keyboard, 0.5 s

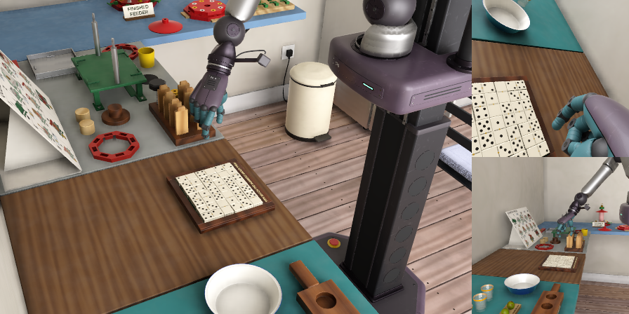R -36 718 1112, -2 100 3, -38 2 -93, 41, tips 15 9 118, 15 85 118, 7 44 74, -10 40 66, -21 39 59. Base. Camera 869, 2 58 81, 100 -3 0

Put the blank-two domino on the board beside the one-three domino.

esc
